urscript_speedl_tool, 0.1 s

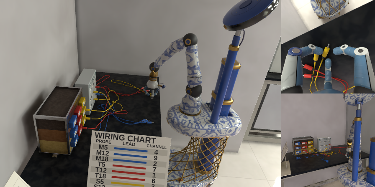R 155 981 1646, 1 100 1, -82 1 -57, 30, tips 0 -23 133, 20 11 132, -20 12 133. Base. Camera 990, 4 50 86, 100 -7 0

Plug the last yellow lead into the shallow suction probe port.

speedl(in_tool([-0.002, 0.000, 0.040, 0.00, 0.00, 0.00]), a=5)
rq_move(214)
set_thumb([0.000, 0.031, 0.000])
set_index([-0.043, -0.023, 0.001])
set_middle([0.035, -0.020, 0.000])
set_base([0.000, 0.000, 0.00])
